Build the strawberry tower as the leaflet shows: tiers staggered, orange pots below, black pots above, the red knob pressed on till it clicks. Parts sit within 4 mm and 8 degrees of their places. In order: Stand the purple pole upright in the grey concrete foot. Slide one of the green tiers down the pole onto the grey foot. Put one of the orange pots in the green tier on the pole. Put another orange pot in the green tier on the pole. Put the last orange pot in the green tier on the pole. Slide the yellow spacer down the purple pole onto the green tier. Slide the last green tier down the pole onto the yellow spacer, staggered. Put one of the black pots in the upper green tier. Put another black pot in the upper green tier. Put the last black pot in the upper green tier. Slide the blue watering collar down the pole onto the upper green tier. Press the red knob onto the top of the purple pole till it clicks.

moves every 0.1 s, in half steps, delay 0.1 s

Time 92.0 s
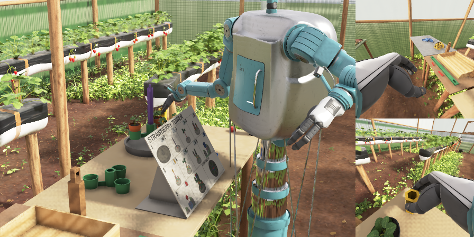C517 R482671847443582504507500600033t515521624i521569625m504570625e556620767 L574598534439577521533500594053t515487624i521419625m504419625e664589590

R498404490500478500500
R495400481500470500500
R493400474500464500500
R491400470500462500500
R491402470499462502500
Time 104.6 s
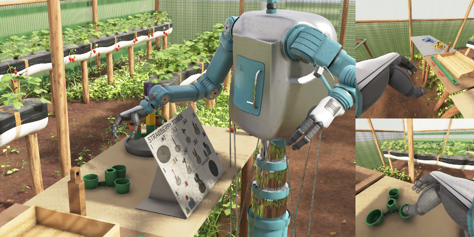C517 R446652685481575437405500530053t515512625i521581626m504581626e536620756 L574598534439577521533500594053t515487624i521419625m504419625e664589590

R475554451
R483538468
R491520485
hold
hold
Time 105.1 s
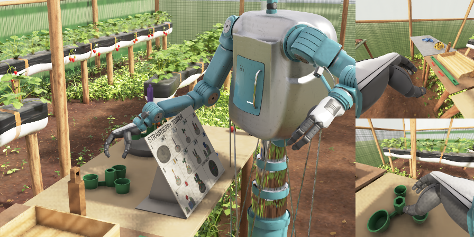C517 R441665674480575437405500530053t515512625i521581626m504581626e532621740 L574598534439577521533500594053t515487624i521419625m504419625e664589590

hold
hold
R499502502
hold
R499500502
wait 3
Re490494512
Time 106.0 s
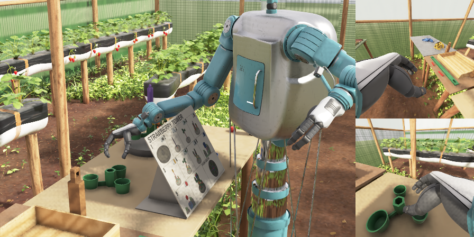C517 R441665674480575437405500531053t515512625i521581626m504581626e532621741 L574598534439577521533500594053t515487624i521419625m504419625e664589590

Re477486525
Re469480531
Re466476532
Re466474529
R500500500498500499500e466474526
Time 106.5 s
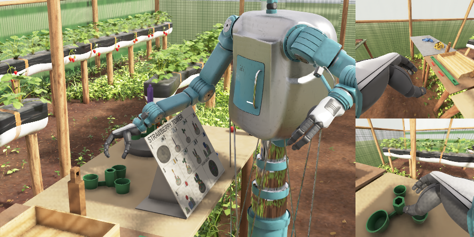C517 R441665674479575437405500531053t515512625i521581626m504581626e526618746 L574598534439577521533500594053t515487624i521419625m504419625e664589590

Re474478520
hold
hold
R500502497
R497514487
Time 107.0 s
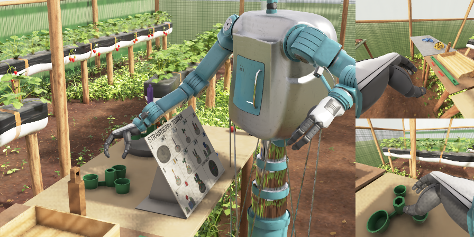C517 R441665674480575437405500531053t515512625i521581626m504581626e521613750 L574598534439577521533500594053t515487624i521419625m504419625e664589590

R492526475
R488532467499500502500
R488536464
R491536467
R491532470
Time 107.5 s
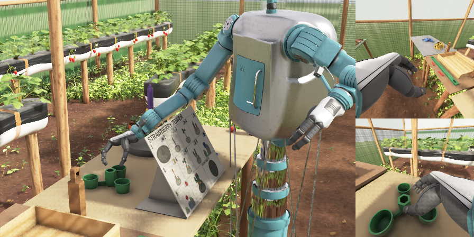C517 R438671667479574436405500531053t515512625i521581626m504581626e520615740 L574598534439577521533500594053t515487624i521419625m504419625e664589590

R492526475
R494522482
R498512490
hold
hold
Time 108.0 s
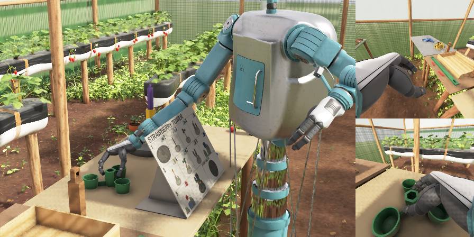C517 R437678662479574436405500531053t515512625i521581626m504581626e520615730 L574598534439577521533500594053t515487624i521419625m504419625e664589590

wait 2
Rt500507500i500495500m501494500
hold
Rt500506500i500495500m500494500
Rt500505500i500495500m500494500
Rt499505500i500494500m500494500
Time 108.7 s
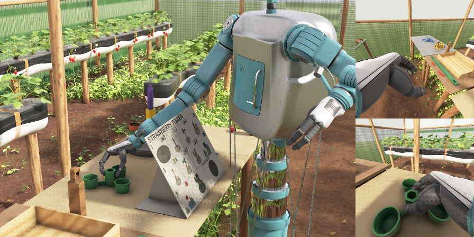C517 R437678662479574436405500531042t516518625i521576626m504575626e520615730 L574598534439577521533500594053t515487624i521419625m504419625e664589590

Rt499505500i500494500m500494500
Rt500500499i500494500m500499500
Rt500506499i500497499m500498499
Rt501515497i499494498m500496498
Rt502522495i499490497m500493498
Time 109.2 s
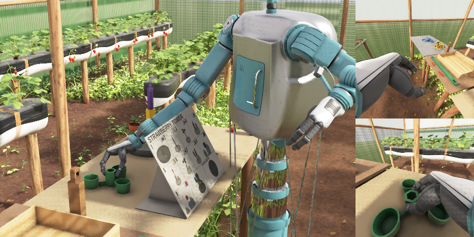C517 R437678662479574436405500531035t515520625i521570626m504570626e520615730 L574598534439577521533500594053t515487624i521419625m504419625e664589590

R500486500t502522495i499488497m500493498
R498464499i500487497m500492498e491494526
R497436503500502500500e489492542
R499412507500504500500e489490548
R504400514500508500500e492490551
